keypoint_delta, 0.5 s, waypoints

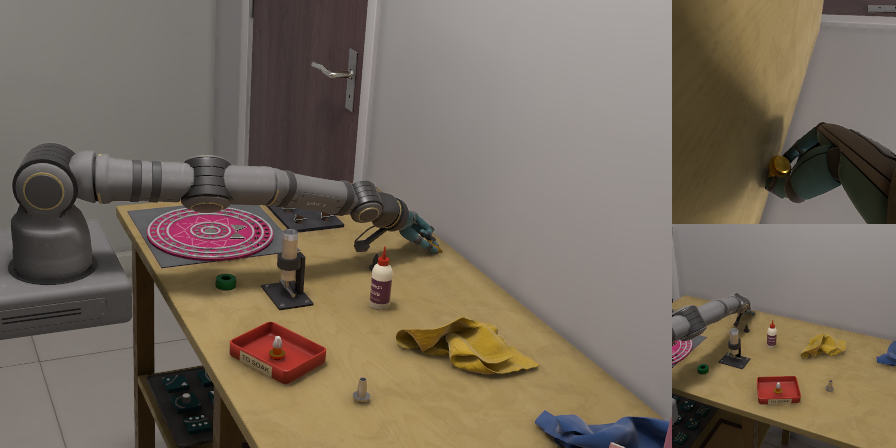R 253 805 1790, 77 63 -9, 16 -5 99, 4, tips 13 28 105, 13 52 105, 5 37 61. Base. Camera 1618, 3 39 92, 100 -7 0

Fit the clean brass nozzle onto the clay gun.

R495493499499502506497502498t500507499i501493498m500500496 B499501500
